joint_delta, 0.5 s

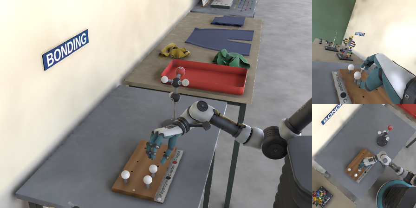R joints 27 2 91 65 -65 -38, 597 -40 81, 23 65 -72, 62 48 63, 40, tips 15 19 124, 24 74 126, 6 75 125, -10 40 66, -21 39 60. Torso joints 307. Base. Camera 431 910 823, 16 -86 -48, -98 -19 2

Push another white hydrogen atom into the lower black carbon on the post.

R499480474493518474499t500500499m500500500r500500500l500500500
